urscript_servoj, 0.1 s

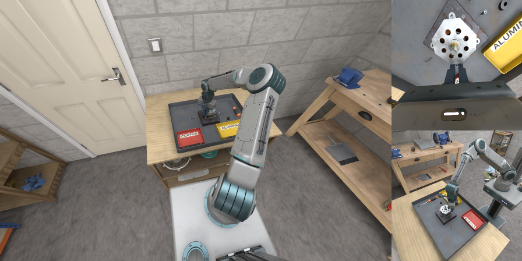R joints 37 54 47 91 -45 56 -114, 617 -70 105, -1 1 -100, -67 -74 0, 8. Torso joints 552. Base. Camera -3 134 756, 60 -13 -79, -21 -98 0
servoj([0.6537, 0.9397, 0.8151, 1.5954, -0.7794, 0.9738, -1.9825])
rq_move(237)
set_torso([0.552])
set_base([0.000, 0.000, 0.0000])

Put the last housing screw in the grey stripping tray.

servoj([0.6560, 0.9320, 0.8203, 1.5924, -0.7722, 0.9834, -1.9873])
rq_move(255)
set_base([0.000, 0.000, 0.0003])
